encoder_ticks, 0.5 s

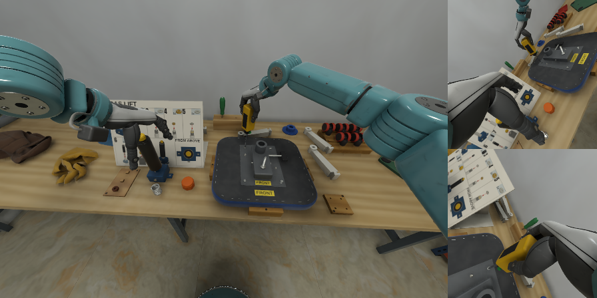R joints 101 19 -86 58 82 -58 9, 690 -97 1016, 3 -2 -100, 85 52 1, 35, tips 18 20 124, 24 70 125, 6 70 125. L joints 125 62 -97 133 82 -68 51, 433 182 1078, 0 0 -100, -91 41 0, 96, tips 15 12 123, 21 -106 124, 4 -106 125. Torso joints 278. Base. Camera 163 0 1337, 72 1 -69, 1 -100 0
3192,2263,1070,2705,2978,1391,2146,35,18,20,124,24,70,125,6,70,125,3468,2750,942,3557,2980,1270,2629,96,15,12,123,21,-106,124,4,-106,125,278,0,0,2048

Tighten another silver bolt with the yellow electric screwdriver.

3273,2308,1082,2772,3013,1313,2178,19,20,63,108,22,49,118,5,50,117,3465,2747,940,3555,2977,1272,2629,96,15,12,123,21,-106,124,4,-106,125,278,0,0,2048
